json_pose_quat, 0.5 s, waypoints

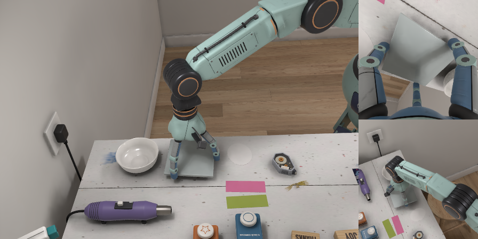R 619 -229 793, 1 -1 -100, 66 -75 1, 136, tips 0 -73 149, 69 33 148, -71 34 147. Camera 1051 315 1512, -46 -61 -65, -74 66 -9
{"arm": {"position": [0.619, -0.229, 0.793], "rotation": [0.005, 0.936, 0.352, 0.002], "gripper": 0.136, "thumb": [0.000, -0.073, 0.149], "index": [0.069, 0.033, 0.148], "middle": [-0.071, 0.034, 0.147]}}

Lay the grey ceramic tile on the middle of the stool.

{"arm": {"position": [0.569, -0.277, 0.854], "rotation": [0.005, 0.936, 0.352, 0.001], "gripper": 0.121, "thumb": [0.000, -0.055, 0.151], "index": [0.027, 0.019, 0.151], "middle": [-0.031, 0.020, 0.151]}}
